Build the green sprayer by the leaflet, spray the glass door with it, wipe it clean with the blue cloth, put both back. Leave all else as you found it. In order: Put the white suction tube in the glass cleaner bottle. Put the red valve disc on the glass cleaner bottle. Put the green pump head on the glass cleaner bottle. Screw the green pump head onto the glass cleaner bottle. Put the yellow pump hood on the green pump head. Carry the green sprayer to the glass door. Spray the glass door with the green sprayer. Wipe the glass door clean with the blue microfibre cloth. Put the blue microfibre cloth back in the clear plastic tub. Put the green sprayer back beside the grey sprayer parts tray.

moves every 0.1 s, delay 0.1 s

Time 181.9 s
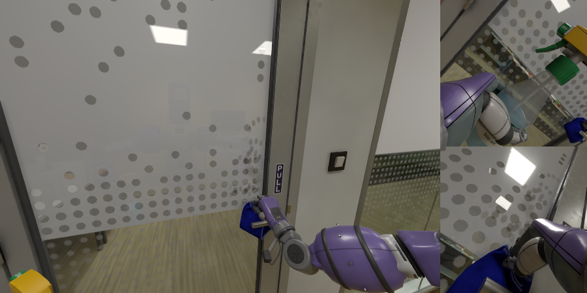C512 R535588382477543587489410541000t523538624i522555627m505545624r488547622e600551292 L425611298584514553553500415061t515489624i520412627m504414625r487412621e379561198 E488512

R501465505
R499452504e507480494
R499445504e509477492
R499441504e509477491
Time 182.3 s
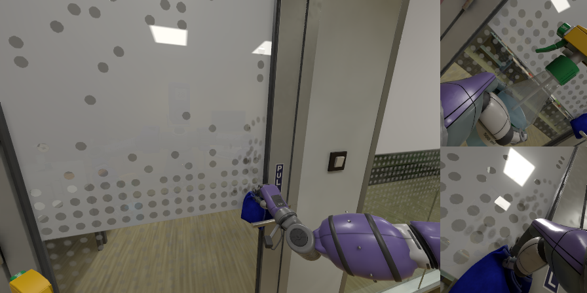C512 R535574382477543587489410541000t523538624i522555627m505545624r488547622e603547289 L425611298584514553553500415061t515489624i520412627m504414625r487412621e379562198 E488512

R500443505e508480491
R499439504e504478493
R499440504e504478493
R499442504e501480496
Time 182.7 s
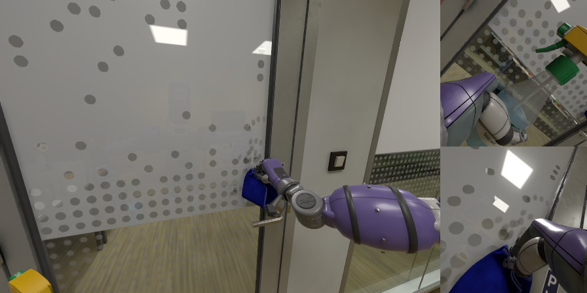C512 R535550382477543587489410541000t523538624i522555627m505545624r488547622e607537285 L425611298584514553553500415061t515489624i520412627m504414625r487412621e379561198 E488512

R499442504e500480495
R499440504e498477496
R499440505e496475497
R500443505e494476498
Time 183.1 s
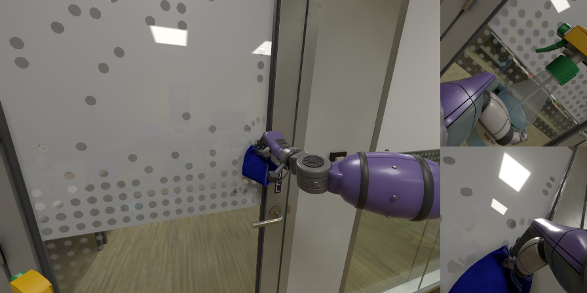C512 R535527382477543587489410541000t523538624i522555627m505545624r488547622e607529283 L425611298584514553553500415061t515489624i520412627m504414625r487412621e379562198 E488512

R500442504e493478499
R499443504e492482501
R499442504e490486505
R499442504e488487507
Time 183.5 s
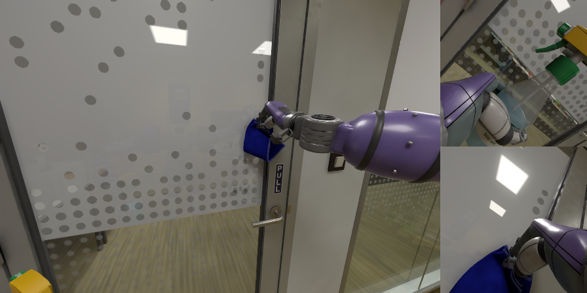C512 R535504382477543587489410541000t523538624i522555627m505545624r488547622e605520281 L425611298584514553553500415061t515489624i520412627m504414625r487412621e379562198 E488512

R492448503e485486509
R480457499e480486513
R465475496
R454495493
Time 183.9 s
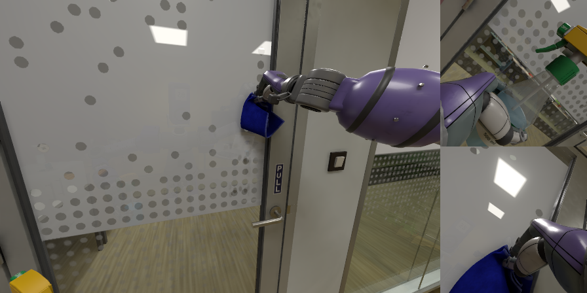C512 R531484381477543588489410541000t523538624i522555627m505545624r488547622e600515284 L425611298584514553553500415061t515489624i520412627m504414625r487412621e379561198 E488512

R458519494
R476541498e498515510
R492555503e505522507
R498560504e509527505
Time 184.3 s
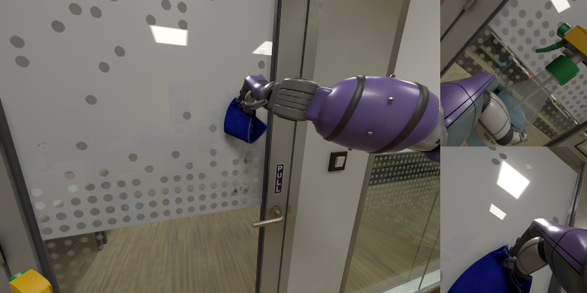C512 R518493377477542588489409541000t523538624i522555627m505545624r488547622e595515289 L425611298584514553553500415061t515489624i520412627m504414625r487412621e379561198 E488512

R499561504e507527505
R498561504e505526505
R499561504e504526506
R499561505e502527505
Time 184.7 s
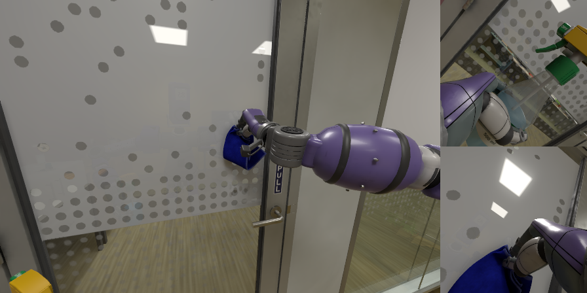C512 R517516377477542588489409540000t523538624i522555627m505545624r488547622e598525291 L425611298584514553553500415061t515489624i520412627m504414625r487412621e379561198 E488512

R499562505e501527505
R499560504e499525505
R499561504
R499561504
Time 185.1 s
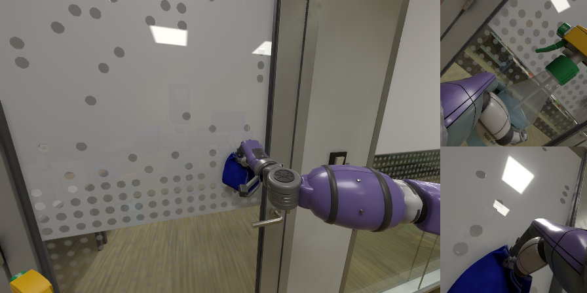C512 R517539377477542588489409540000t523538624i522555627m505545624r488547622e599536292 L425611298584514553553500415061t515489624i520412627m504414625r487412621e379562198 E488512

R499561504e494526506
R499561505e492525507
R499558504e490524507
R499560504e490526506
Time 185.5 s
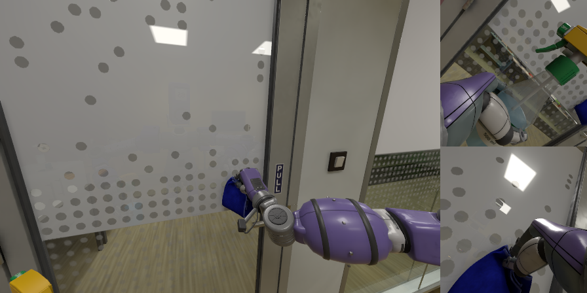C512 R517562377477542588489409541000t523538624i522555627m505545624r488547622e598546294 L425611298584514553553500415061t515489624i520412627m504414625r487412621e379561198 E488512

R503558505e490525504
R509556507e492524502
R522541510e501516496
R537522514e513505489
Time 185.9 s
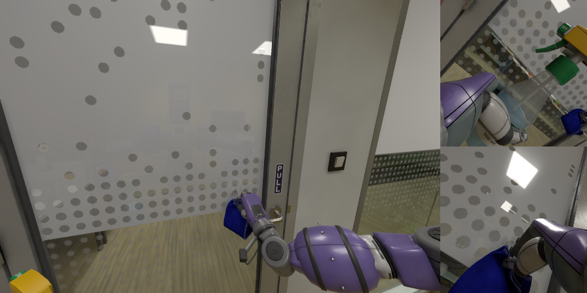C512 R519585378477542588489409541000t523538624i522555627m505545624r488547622e595556295 L425611298584514553553500415061t515489624i520412627m504414625r487412621e379562198 E488512

R543507515e518497486
R538501514e515495488
R523500510
hold
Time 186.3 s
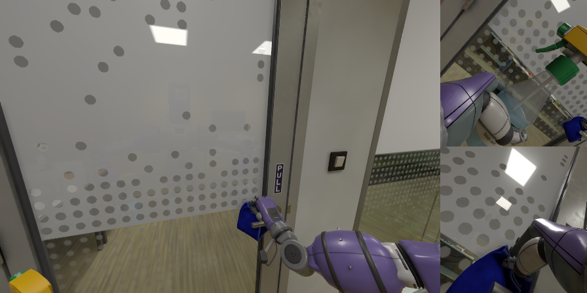C512 R534588382477543587489410541000t523538624i522555627m505545624r488547622e601556290 L425611298584514553553500415061t515489624i520412627m504414625r487412621e379561198 E488512

R503500505
hold
hold
R501490501
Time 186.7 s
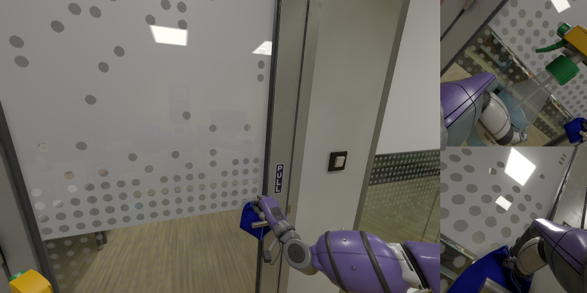C512 R535588382477543587489410541000t523538624i522555627m505545624r488547622e602556289 L425611298584514553553500415061t515489624i520412627m504414625r487412621e379561198 E488512

R502479496
R501465489
R503458483
R509459476496500499500e522480476
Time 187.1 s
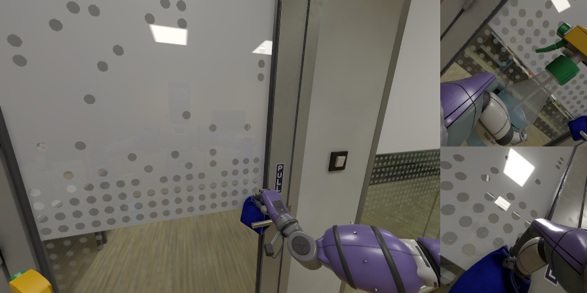C512 R536578379477542588489409541000t523538624i522555627m505545624r488547622e605553286 L425611298584514553553500415061t515489624i520412627m504414625r487412621e379561197 E488512

R516466470491500498500e527478467
R523474465487500497500
R527482463484500496500
R529483462482500496500
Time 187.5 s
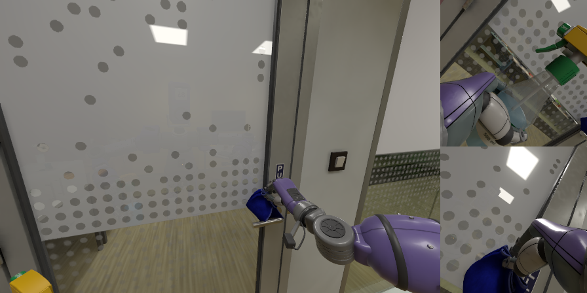C512 R543566366480555581486416553000t523538624i522555627m505545624r488547622e615546273 L425611298584514553553500415061t515489624i520412627m504414625r487412621e379562197 E488512

R528485463482500496500
R527485464483500496500
R526487466483500496500
R521490472486499496500
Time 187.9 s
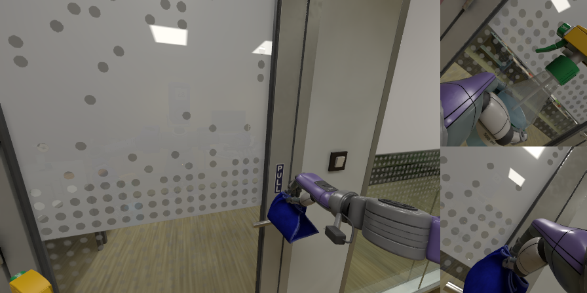C512 R555560351483574566482432571000t523538624i522555627m505544624r488547622e624545254 L425611298584514553553500415061t515489624i520412627m504414625r487412621e379562197 E488512

R515493479489499497500
R507496489
hold
hold
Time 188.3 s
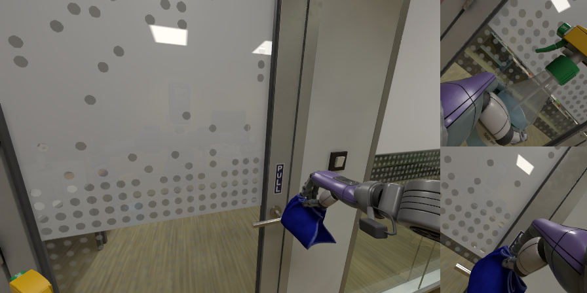C512 R560558343485581556479442579000t523539624i522555627m505544623r488547622e626546245 L425611298584514553553500415061t515489624i520412627m504414625r487412621e379562197 E488512

hold
R501500500
R501500500499500500500
hold
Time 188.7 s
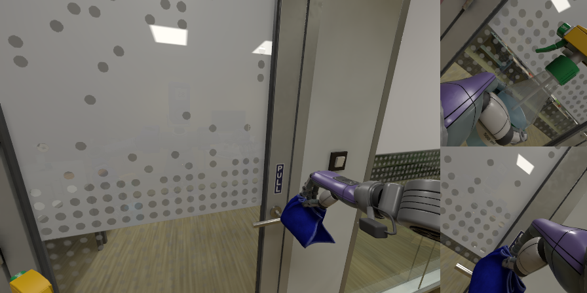C512 R560558343486582556479442579000t523539624i522555627m505544623r488547622e626546245 L425611298584514553553500415061t515489624i520412627m504414625r487412621e379562197 E488512

hold
hold
hold
hold
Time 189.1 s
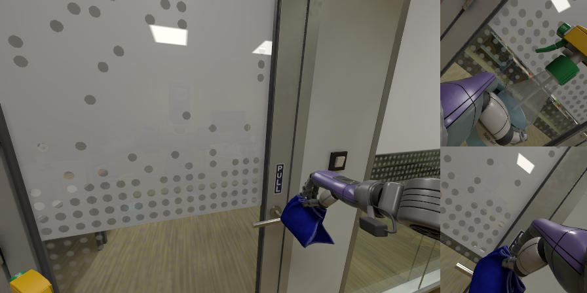C512 R560558343486582555479443579000t523539624i522555627m505544623r488547622e626546245 L425611298584514553553500415061t515489624i520412627m504414625r487412621e379562197 E488512

hold
hold
hold
hold
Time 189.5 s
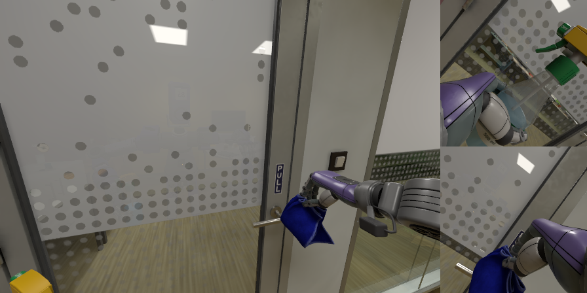C512 R560558343486582555479443579000t523539624i522555627m505544623r488547622e626546245 L425611298584514553553500415061t515489624i520412627m504414625r487412621e379562197 E488512

hold
hold
hold
hold
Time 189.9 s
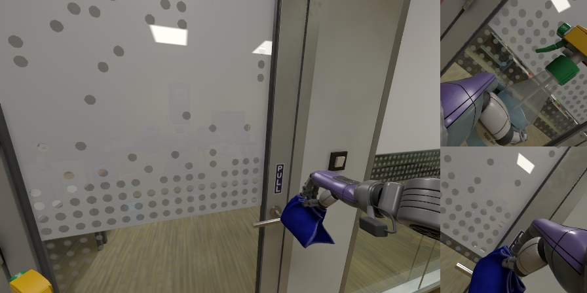C512 R560558343486582555479443579000t523539624i522555627m505544623r488547622e626546245 L425611298584514553553500415061t515489624i520412627m504414625r487412621e379562197 E488512

hold
hold
hold
hold
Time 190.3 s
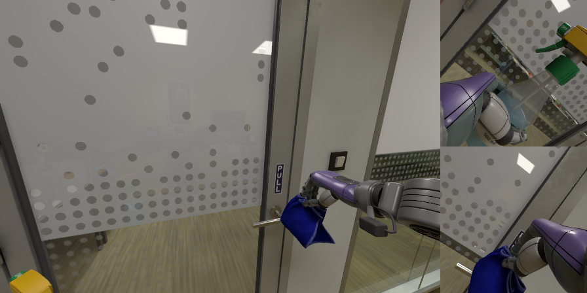C512 R560558343486582555479443579000t523539624i522555627m505544623r488547622e626546245 L425611298584514553553500415061t515489624i520412627m504414625r487412621e379562197 E488512

hold
hold
hold
hold
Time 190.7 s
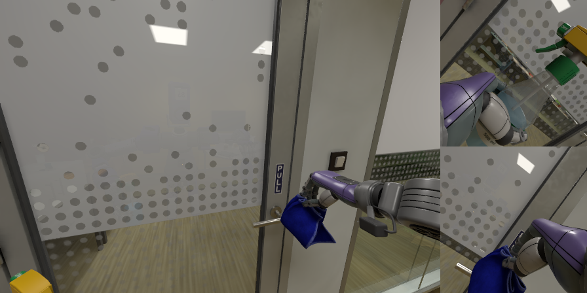C512 R560558343486582555479443579000t523539624i522555627m505544623r488547622e626546245 L425611298584514553553500415061t515489624i520412627m504414625r487412621e379562197 E488512

hold
hold
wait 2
R491502507504500501500
R481505515509500502500
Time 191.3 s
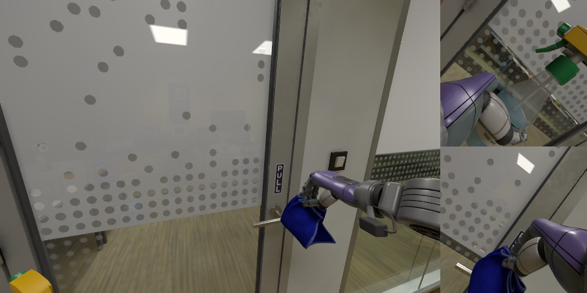C512 R560558343486582555479443579000t523539624i522555627m505544623r488547622e626546245 L425611298584514553553500415061t515489624i520412627m504414625r487412621e379562197 E488512

R469509524514500503500
R462511529517500504500
R457511532519500505500
R457510532520500505500e474499558
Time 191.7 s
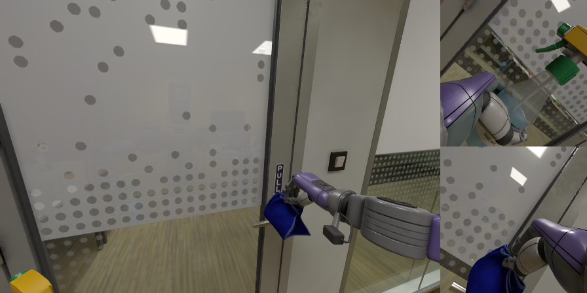C512 R549561352483571568482429569000t523539624i522556627m505544623r488547622e623544258 L425611298584514553553500415061t515489624i520412627m504414625r487412621e379562197 E488512

R458510531519500505500
R462508529517499505500
R471507524513499504500
R483504518508500502500
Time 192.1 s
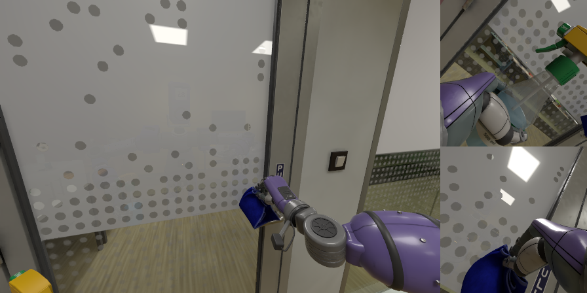C512 R532564366478550584487413548000t523539624i522556627m505544623r488547622e611545280 L425611298584514553553500415061t515489624i520412627m504414625r487412621e379561197 E488512

R491501515504500501500
R494500515
R495500515
R496500515e491498509
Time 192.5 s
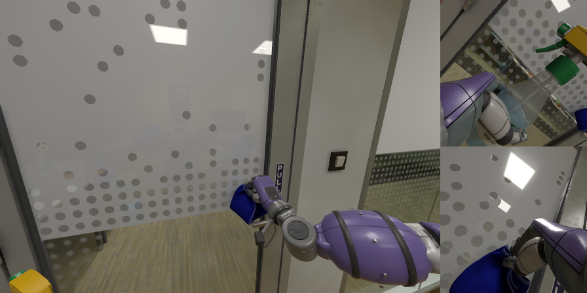C512 R526565373477543587489410542000t523540624i522556627m505544623r488547622e605547287 L425611298584514553553500415061t515489624i520412627m504414625r487412621e379561198 E488512

R496500514e490498509
R497500513e491498508
R498500509
R500501505500501500500
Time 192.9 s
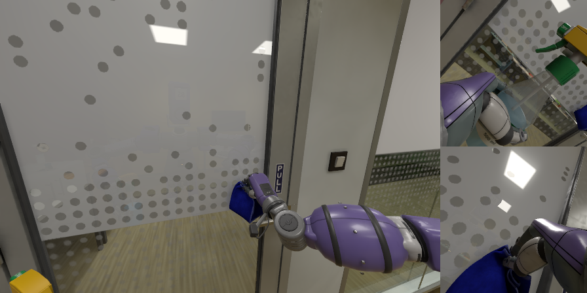C512 R524565379477543587489410542000t523540624i521556627m505544623r488547622e601547291 L425611298584514553553500415061t515489624i520412627m504414625r487412621e379562198 E488512

hold
hold
hold
R493506504
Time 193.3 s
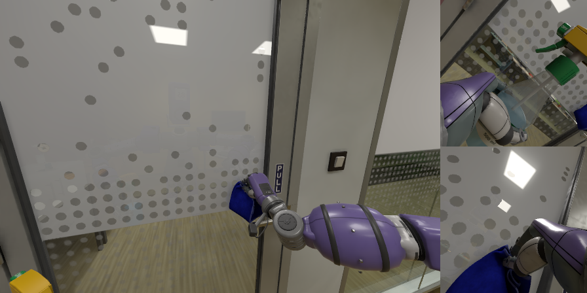C512 R524565379477543587489410542000t523540624i522556627m505544623r488547622e601547291 L425611298584514553553500415061t515489624i520412627m504414625r487412621e379562198 E488512

R484511502
R468512497
R454506494500500500500e470505523
R444502491e463503526
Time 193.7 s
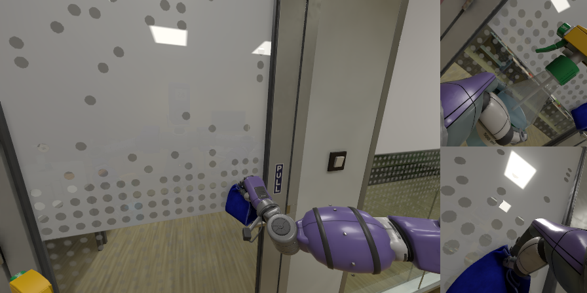C512 R519567378478543588489410541000t523540624i521556627m505544623r488547622e597549294 L425611298584514553553500415061t515489624i520412627m504414625r487412621e379562198 E488512

R441499490e457503526
R443495491e455501524
R446488492e457497520
R447480492e457494518
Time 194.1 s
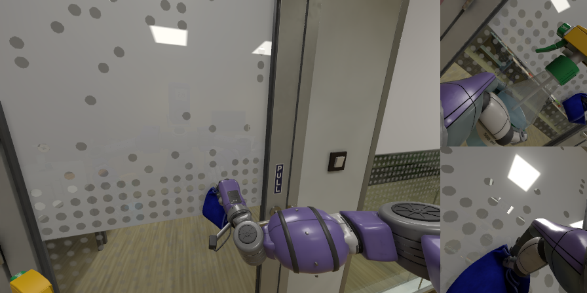C512 R497567372477543587489410541000t523540624i521556627m505544623r488547622e582550304 L425611298584514553553500415061t515489624i520412627m504414625r487412621e379562198 E488512

R448475492e456491515
R447481492e453494513
R445488491e449497510
R443497491e445502507
